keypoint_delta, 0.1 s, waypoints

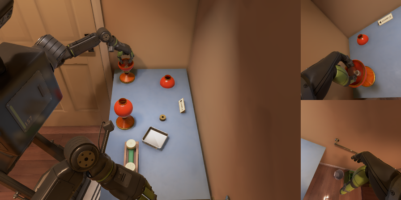R -45 665 240, 0 100 0, 96 0 -29, 96, tips 15 -12 123, 21 106 124, 4 106 125, -13 107 122, -28 104 102. L -142 911 1112, -1 100 1, -96 -1 -29, 27, tips 16 -26 124, 23 -67 125, 6 -69 125, -10 -40 60, -21 -40 54. Base. Camera 1054, 1 75 66, 100 -1 0

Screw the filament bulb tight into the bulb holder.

R501500501 L499503501513500508488500492t500486496i499506499m500507498r500499498l500500499 B500500500
